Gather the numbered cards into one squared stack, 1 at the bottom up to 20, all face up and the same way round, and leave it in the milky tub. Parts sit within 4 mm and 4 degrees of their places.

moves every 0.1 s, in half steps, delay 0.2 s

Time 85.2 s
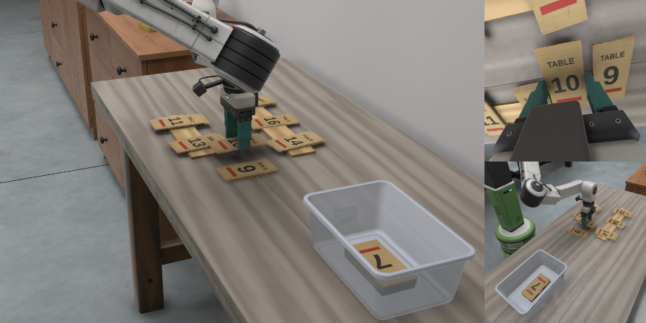C526 R498664615501600500539500408065e502587531

R498500496498500500500
hold
hold
hold
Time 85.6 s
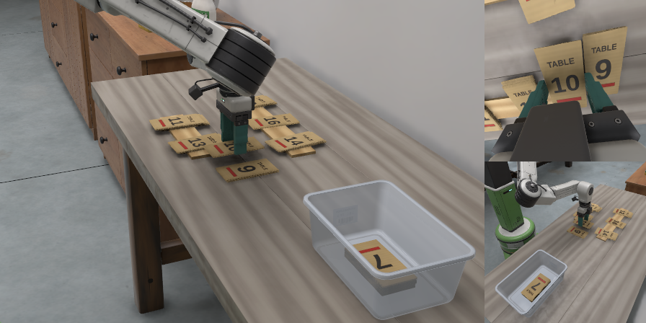C526 R497664611500600500540500408065e501586528

hold
R502500500
hold
R502498500
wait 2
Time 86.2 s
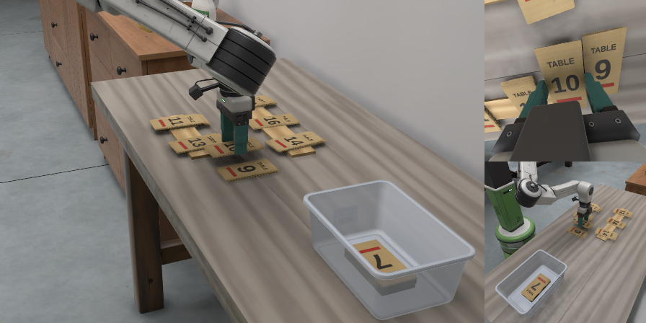C526 R497665611500600500540500408065e501586528

hold
R507500482
R519500459
R530504435e480474443
R533508425e474472439
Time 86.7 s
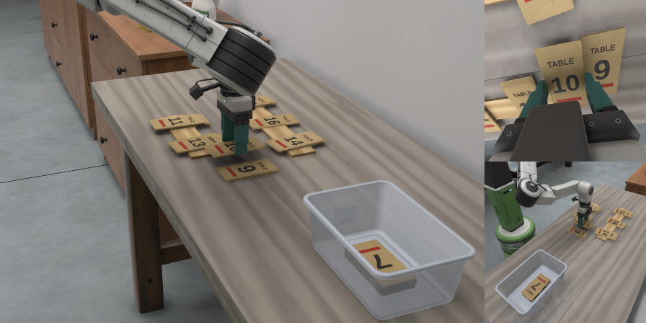C526 R498664609500600500540500408065e500585524

R524516441e476484455
R513522470
R506520490
R502512496500500500511
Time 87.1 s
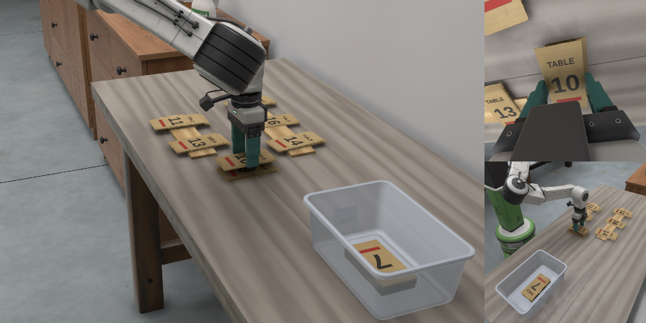C526 R504666597500600500540500408065e496581516

R500508500
hold
hold
hold
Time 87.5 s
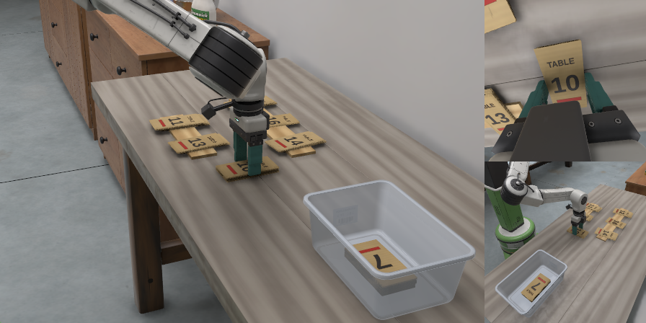C526 R505670595500600500540500408068e495583515

hold
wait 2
R496488504
R492476510
R479470529
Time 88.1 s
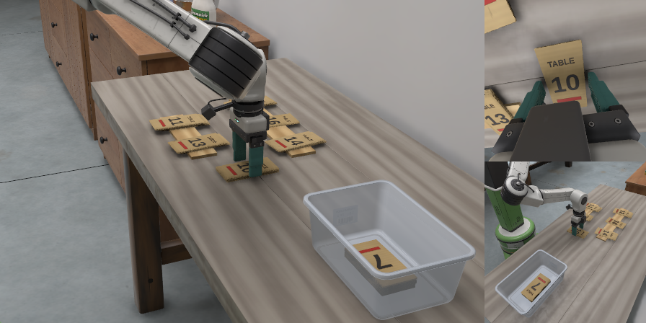C526 R505670595500600500540500408076e495583515

R466472549
R450482572500502500500e528520557
R441490584
R435496590
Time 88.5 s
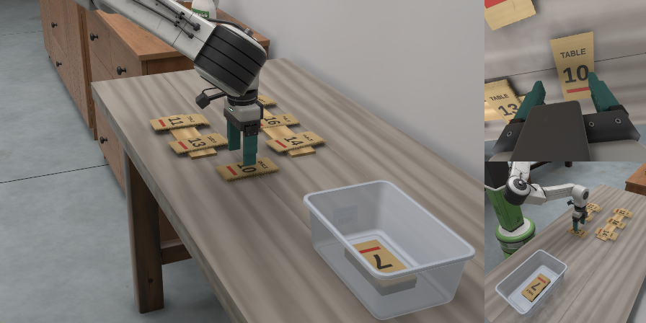C526 R500664601500600500540500408076e497583519

R435498590
R435500590500502500500e515540598
R435500590e510538602
R437500592e504536606
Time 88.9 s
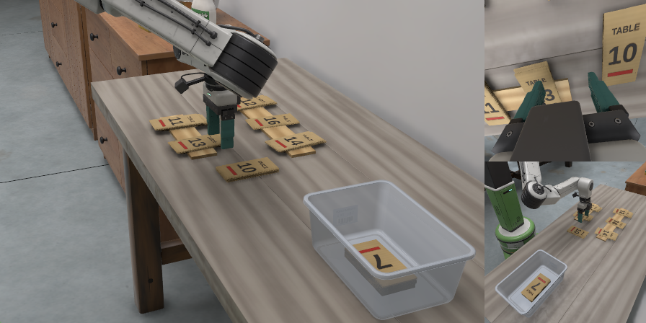C526 R487663620500600500539500408076e502591537

R437500590e496534606
R435500590500502500500e490530606
R437500588e486524605
R447500576e483518589
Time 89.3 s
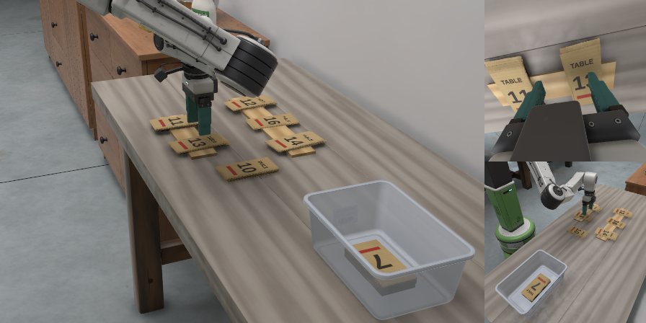C526 R471663641500600499538499407076e502600565

R456500560502500500500e484514567
R471500539
R485498523
R494498510
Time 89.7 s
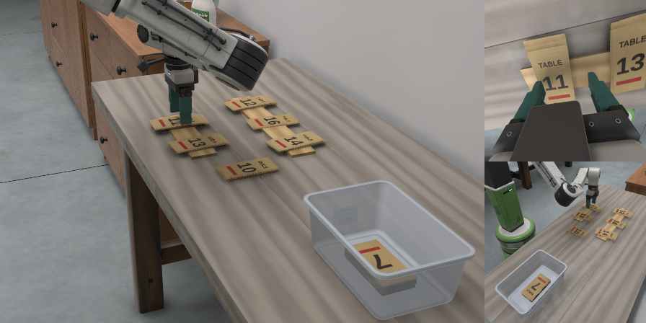C526 R461663655500600499537499407076e499603579

hold
hold
hold
R500512500500502500500
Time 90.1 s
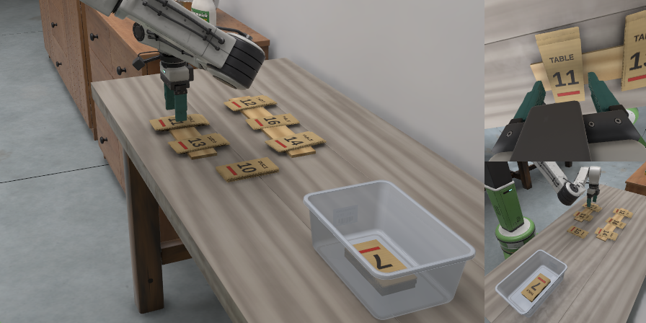C526 R459663658500600500537500407076e498603582

R500522500500504500500
R500522498
R500516498500502500497
R498508500
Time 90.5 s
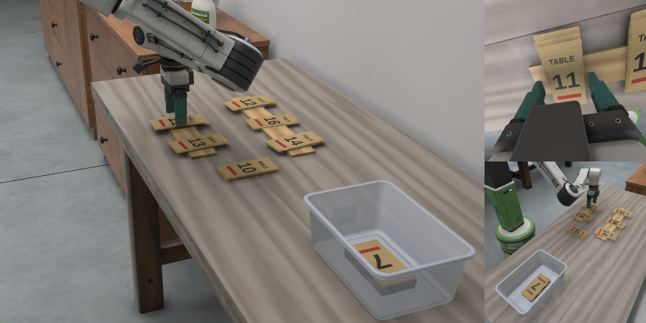C526 R459666658500600500536500407076e497605582

R498504502
hold
R500500500
R500500498500500500497
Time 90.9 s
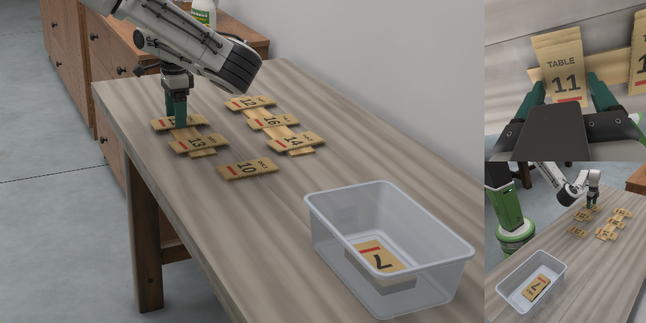C526 R459668658500600500535500406073e497606581

hold
R500498500500500500497
hold
R500500500500500500497
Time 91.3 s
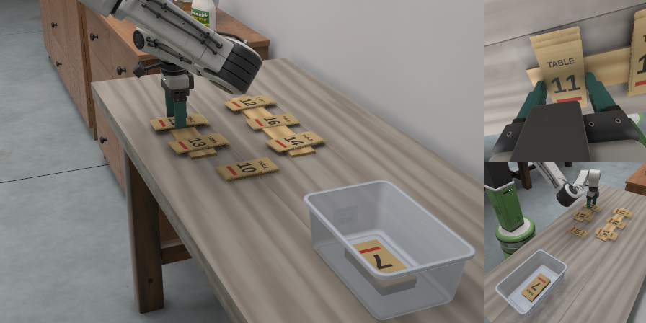C526 R459668658500600500535500406067e497606581

R500500500
R500500500500500500497
R500498500
R502492496
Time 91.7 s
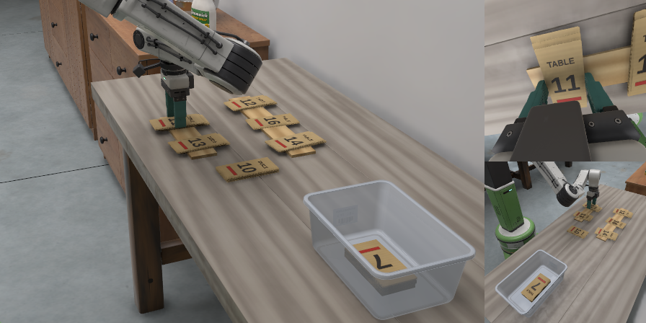C526 R459668658500600500535500406065e497606581

R508486488
R521484471e515484469
R532488455500498500500e520482449
R546492438e521480427
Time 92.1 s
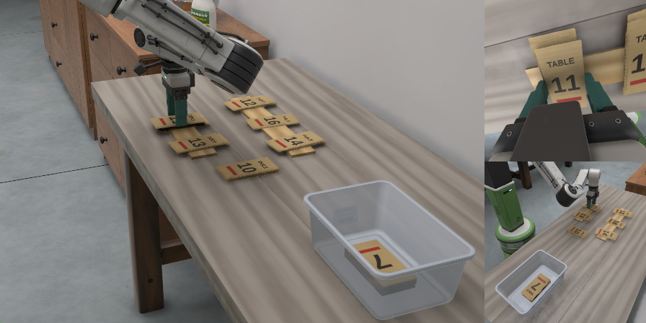C526 R460666657500600500535500406065e497605580

R553496424500498500500e517480411
R559498418500498500500e515474403
R559500418500496500500e509472404
R559500418e505468408
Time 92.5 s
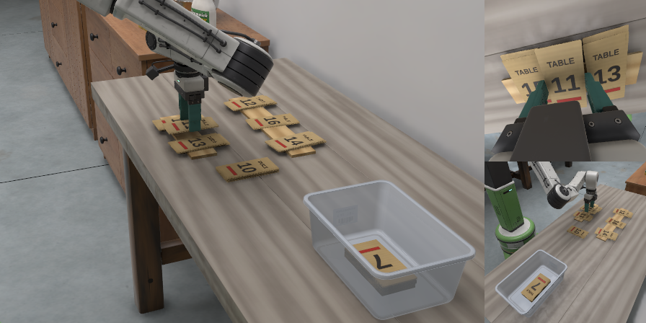C526 R471665643500600500536500407065e502601566

R559498418498498500500
R559500418498498500500
R557500422
R550498432500498500500e492464430
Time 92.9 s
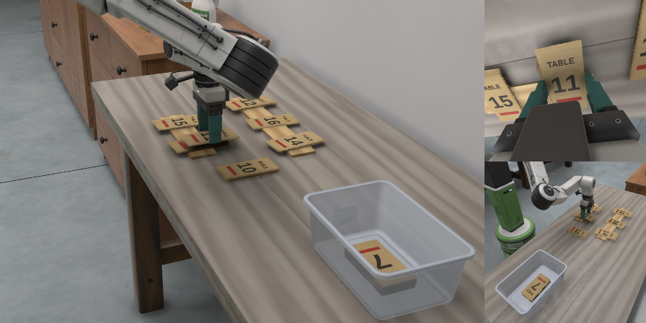C526 R484665625500600500538500408065e503595545

R538498447
R525500465
R515500479
hold
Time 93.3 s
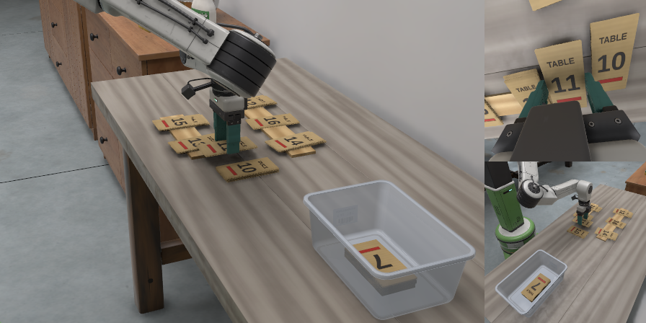C526 R494665612500600500539500408065e500587528

hold
R500500500
hold
R502500496
R511498482500498500500
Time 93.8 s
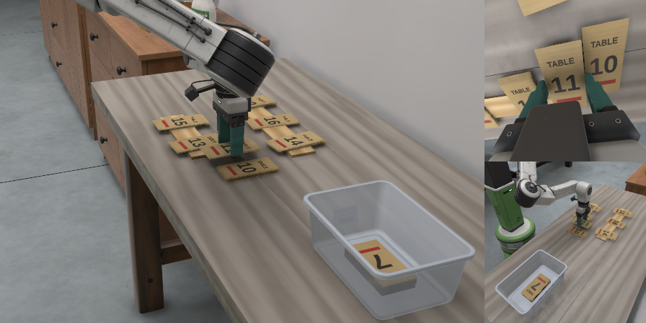C526 R495665610500600500539500408065e500587527

R523498463
R536502443
R542506432e478470445
R534510445e483476459
